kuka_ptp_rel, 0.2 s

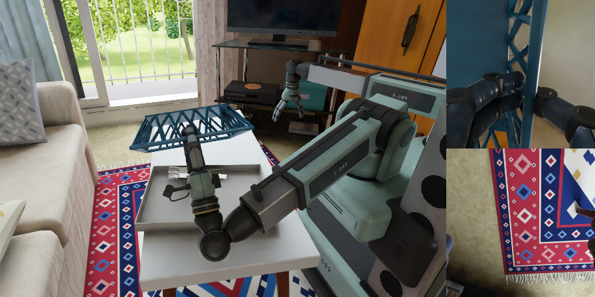R joints -19 89 232 -1 -89 -71, 668 30 415, 0 0 -100, 0 100 0, 126, tips 0 -75 146, 12 74 147, -12 74 147. L joints 104 71 84 135 -112 94, 97 631 698, 67 2 75, -74 12 66, 0, tips 0 10 146, 12 -5 144, -12 -5 145. Torso joints 162. Camera -463 733 991, 82 -26 -51, -31 -95 0

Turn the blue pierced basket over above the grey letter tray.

L: PTP_REL {A1 -0.47, A2 -0.29, A3 -2.4, A4 5.77, A5 1.55, A6 2.94}
L: GRIP(0.1)
L: SET_thumb({thumb_x 0.0, thumb_y -1.0, thumb_z -0.9})
